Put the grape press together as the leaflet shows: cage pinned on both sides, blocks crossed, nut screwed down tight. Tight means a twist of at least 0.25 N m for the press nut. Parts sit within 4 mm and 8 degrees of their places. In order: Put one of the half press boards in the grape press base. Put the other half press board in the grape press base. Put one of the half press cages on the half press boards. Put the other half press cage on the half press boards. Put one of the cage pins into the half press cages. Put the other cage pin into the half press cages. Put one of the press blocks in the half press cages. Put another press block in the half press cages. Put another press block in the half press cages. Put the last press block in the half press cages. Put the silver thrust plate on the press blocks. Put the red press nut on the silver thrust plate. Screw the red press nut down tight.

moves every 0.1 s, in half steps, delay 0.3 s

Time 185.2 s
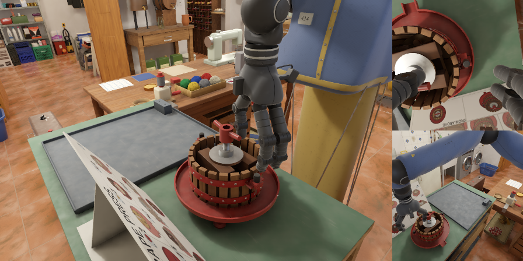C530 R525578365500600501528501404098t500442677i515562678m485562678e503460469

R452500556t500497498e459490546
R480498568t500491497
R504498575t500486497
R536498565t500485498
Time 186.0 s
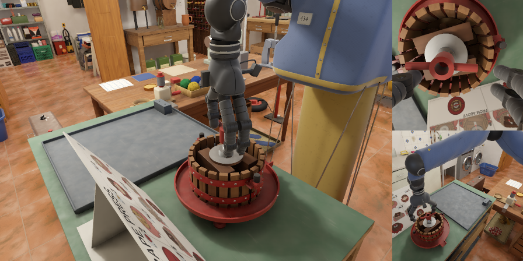C530 R514578381499600499528500404105t500434674i515562678m485562678e491458483

R550500443t500519502
R522500431t500520500
R495500427t500512498
R466500438t500500497
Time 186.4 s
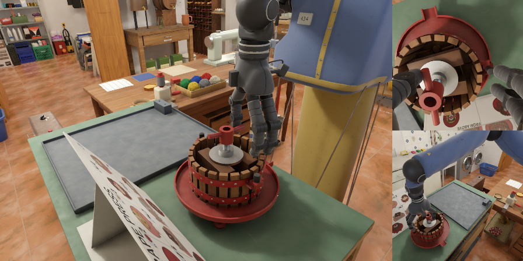C530 R528579378499600500528500404100t500440679i515562678m485562678e495457478

R444500456t500491495e517514476
R431500485t500490496e499504498
R428498512t500485497e478502518
R441498542t500482499e461500538
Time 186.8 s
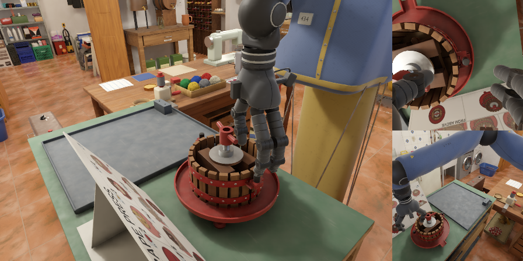C530 R524580365500600501528501404088t500452677i515562678m485562678e503461468

R458498562t500485501
R486498574t500496503
R513498574t500505505
R544500559t500509505
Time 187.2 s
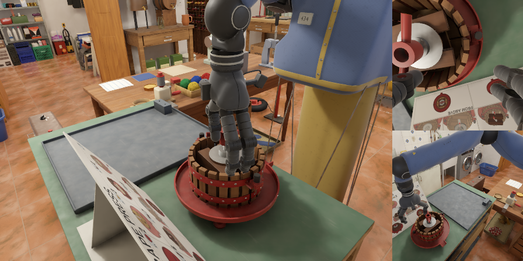C530 R511580368500600500528500404104t500435674i515562678m485562678e500461472

R565500540t500515503e495494511
R576500510t500520500
R579500484t500512499
R565500457t500501497
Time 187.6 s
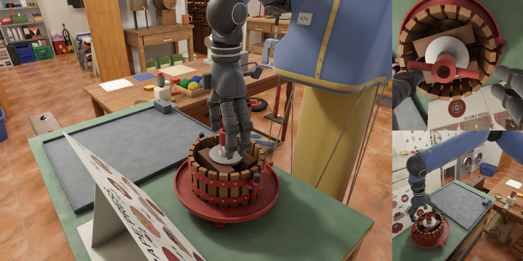C530 R515580382499600499528500404101t500439679i515562678m485562678e491459483

R542500438t500491495
R512500428t500492495e546516443
R485500427t500490495e542516448
R458500444t500491498e526514467
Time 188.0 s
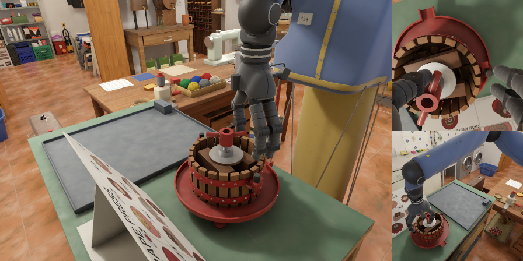C530 R528580377499600500528500404091t500449677i515562678m485562678e496459477

R439500465t500494502
R428500495t500503505
R430500522t500505506
R444498549t500506505
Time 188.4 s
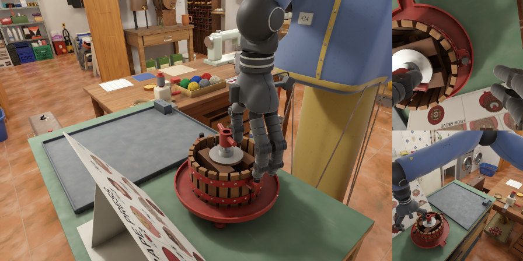C530 R523581364500600501528501404103t500436673i515562678m485562678e504461467

R466498566t500509503
R496498574t500510500e458486554
R525500570t500504497
R552500554t500492495
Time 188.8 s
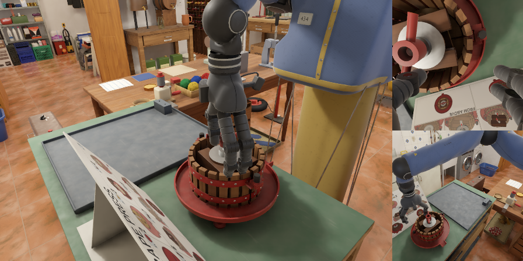C530 R510581369500600500528500404097t500443679i515562678m485562678e498462472

R571500531t500492495
R577500502t500490495
R573500475t500489497e533506457
R556500448t500491500e544508444
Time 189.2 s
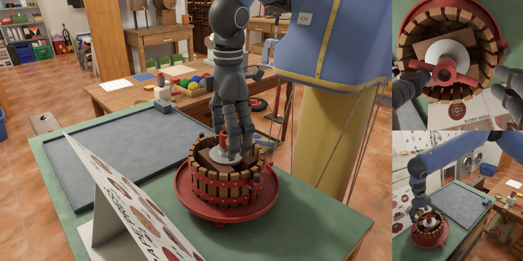C530 R516582382499600499528500404094t500446676i515562678m485562678e491459483

R534500434t500498504e549514438
R504500429t500505506
R476502431t500505505
R449500448t500512504
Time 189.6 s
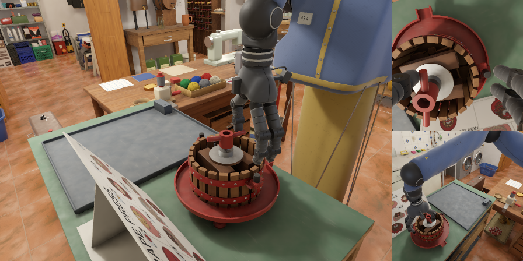C530 R529582376499600500528501404107t500433673i515562678m485562678e497459476

R434500473t500520501
R427498505t500517499e483502514
R433498530t500505497
R453496555t500492496
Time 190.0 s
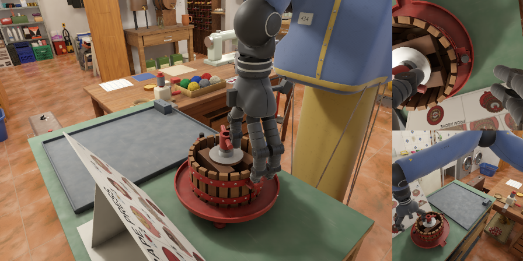C530 R522583363500600501528501404098t500442679i515562678m485562678e504463467

R476500571t500491496
R506500574t500488496
R533500567t500482497e472490540
R559500546t500480499e492492516
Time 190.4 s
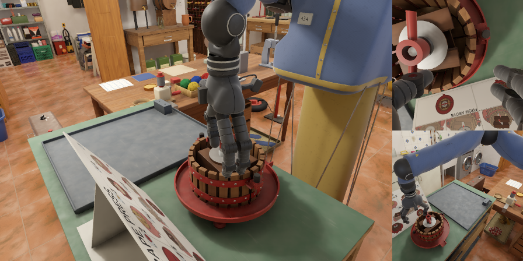C530 R510583371500600500528500404090t500450676i515562678m485562678e498462473

R572500523t500490502e505498494
R569500500t500504505
R556500485t500506505
R538500481t500511504
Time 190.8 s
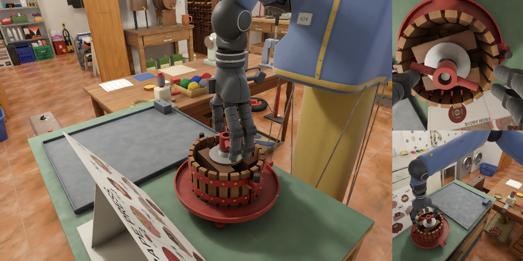C530 R517583383499600500529500404109t500431673i515562678m485562678e491459482

R525498483t500519502
Rt500522500
Rt500514499
R503498500t500502497
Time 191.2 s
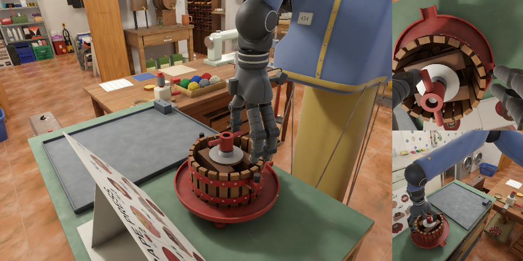C530 R527584380499600500528501404102t500438679i515562678m485562678e494460478

Rt500491495
R503498498
R506498488t500489499
R511500478t500494502
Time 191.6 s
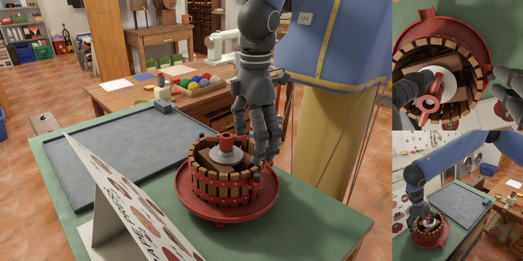C530 R528584379500600500528500404087t500452677i515562678m485562678e495460477

R513500464t500497502
R511500453t500501501
R493500441500500500500t500504501e536514457
R472500436t500507502e536514460
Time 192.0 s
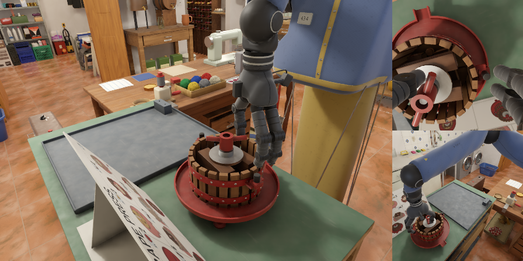C530 R529584376500600500528500404099t500440676i515562678m485562678e496461475

R448498451t500508502e520514473
R434500473t500508501e503512490
R430500505t500505499
R434498532t500499498
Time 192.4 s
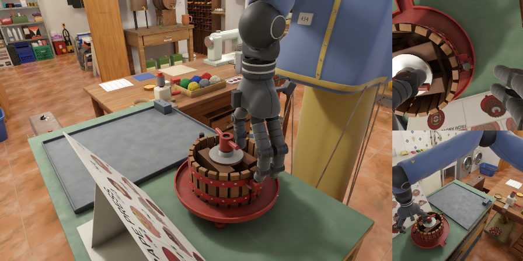C530 R525584364500600501528501404096t500444677i515562678m485562678e503463467

R453496548t500491497
R474498553t500486497
R493498549t500483497
R504498541t500484498
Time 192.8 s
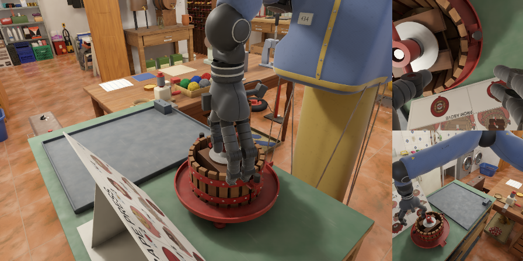C530 R511584366500600501528501404090t500449676i515562678m485562678e500463469

R512498531t500491501
R513500525t500502504
R515500518t500508505e496496508
R515498514t500513504
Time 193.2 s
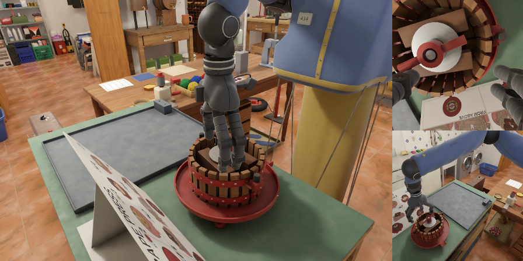C530 R509584376500600500528500404108t500431673i515562678m485562678e493462478

R515498511t500520501
R514500510t500520500
Rt500512498
Rt500500497
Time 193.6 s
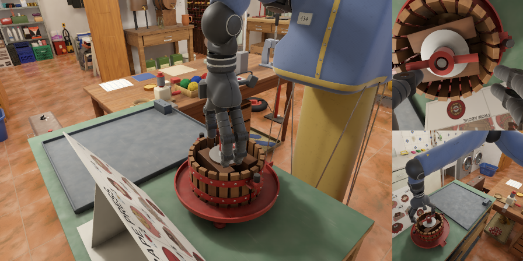C530 R511584380499600500529501404100t500440679i515562678m485562678e492460481

Rt500491495
Rt500489496
R508496501t500483497
R512494506t500476499
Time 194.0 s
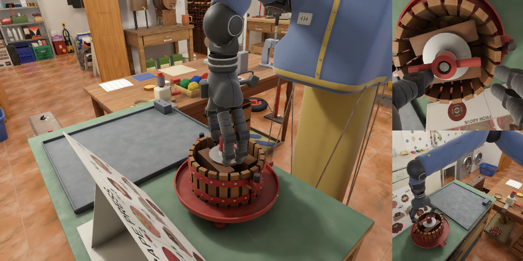C530 R511585380500600500529500404087t500453676i515562678m485562678e491460482

R515496511t500480500
R515498511t500487502
Rt500493503
Rt500498504
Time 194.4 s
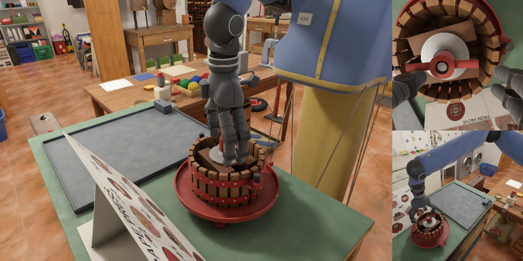C530 R512584380500600500530500405098t500442674i515562678m485562678e491460482

Rt500499504
R511504505
R507506500t500496501
R501506494t500493498
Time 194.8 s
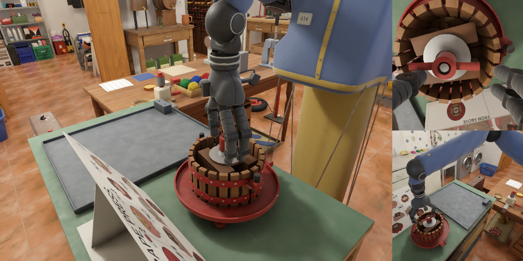C530 R512584381499600501531501405096t500444677i515562678m485562678e491459482

R495506489t500492496
R489500488t500493495
R491480491t500494495
R498456497t500501499
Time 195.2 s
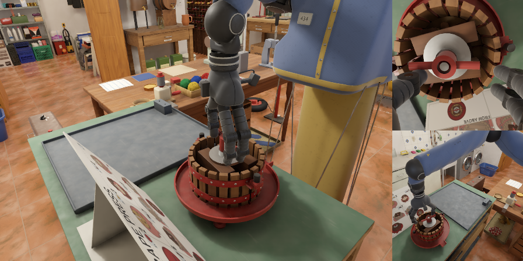C530 R512584380499600501530501405098t500442678i515562678m485562678e492460481

R505426504t500504502e512460514
R509404513t500505503e515444521
R517398527t500504502e510440535
R520406539
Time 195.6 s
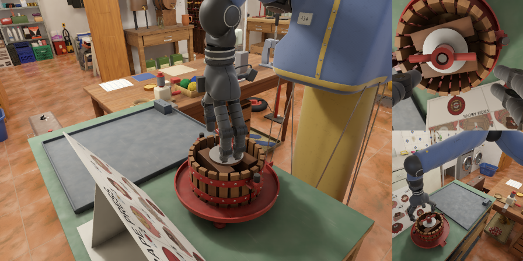C530 R510579379500600500528500404103t500437674i515562678m485562678e492459481

R519430538
R514450530
R510474515
hold
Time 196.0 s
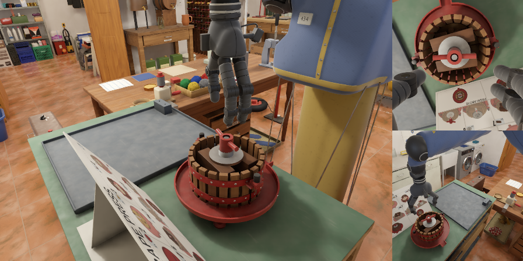C530 R513559385499600500528500404098t500442676i515562678m485562678e494446489

hold
hold
hold
hold
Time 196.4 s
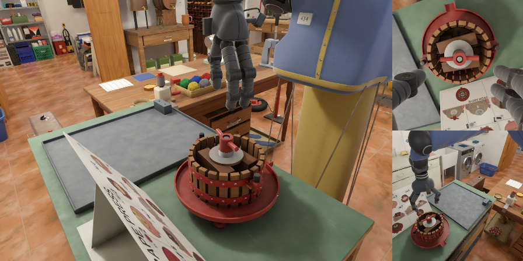C530 R514555388500600500528500404098t500442676i515562678m485562678e494442493

hold
hold
hold
hold
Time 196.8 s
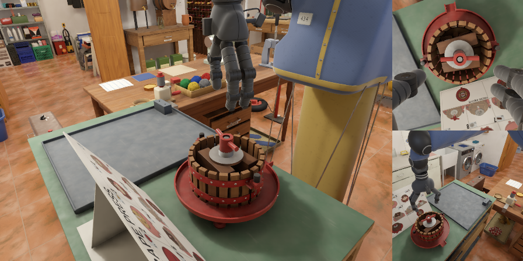C530 R514555388500600500528500404098t500442676i515562678m485562678e494442493

hold
hold
hold
hold
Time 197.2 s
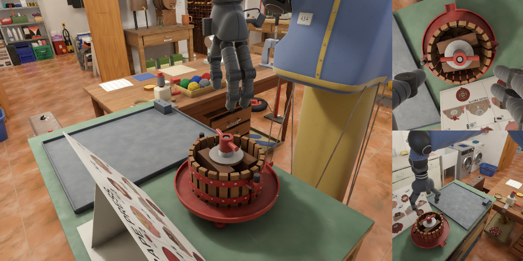C530 R514555388500600500528500404098t500442676i515562678m485562678e494442493

hold
hold
hold
hold
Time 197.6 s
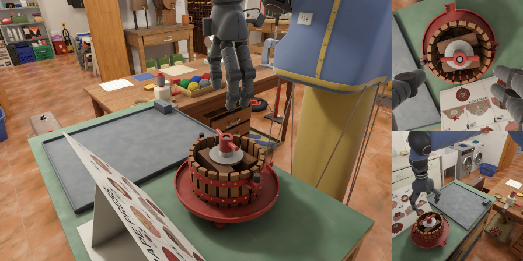C530 R514555388500600500528500404098t500442676i515562678m485562678e494442493

done
